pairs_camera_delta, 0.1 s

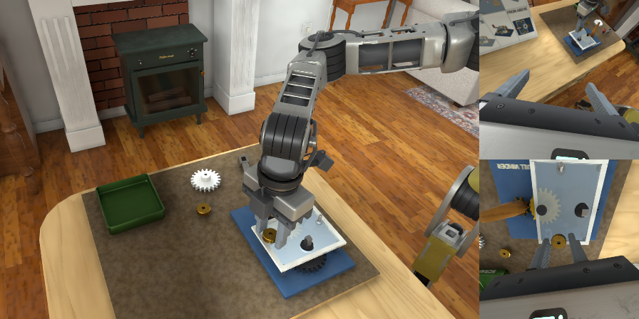R 54 128 673, -4 77 64, 67 50 -55, 36. L 439 119 425, -75 38 53, 25 -58 77, 110. Base. Camera 601, 4 -77 -64

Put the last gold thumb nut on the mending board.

R: position x=+0 y=+0 z=+0 rotation rx=+0.1 ry=-1.1 rz=-1.0 grip=-36 | L: position x=+0 y=+0 z=+0 | base forward=+0 left=+0 turn_left=+0.0
